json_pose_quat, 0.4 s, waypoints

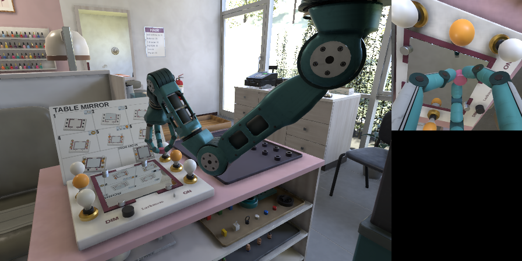R 507 192 137, 1 -1 -100, -98 18 -1, 15, tips 0 -10 151, 16 9 152, -16 9 151. Base. Camera -174 456 427, 82 -49 -30, -52 -86 -2
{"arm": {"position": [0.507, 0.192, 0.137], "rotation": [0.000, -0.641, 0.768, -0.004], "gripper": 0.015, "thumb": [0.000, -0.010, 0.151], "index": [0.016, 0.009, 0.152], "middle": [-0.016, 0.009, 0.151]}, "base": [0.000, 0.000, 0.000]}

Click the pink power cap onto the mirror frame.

{"arm": {"position": [0.482, 0.220, 0.112], "rotation": [0.001, -0.648, 0.762, -0.001], "gripper": 0.000, "thumb": [0.000, 0.000, 0.147], "index": [-0.001, 0.001, 0.143], "middle": [0.000, 0.002, 0.143]}}
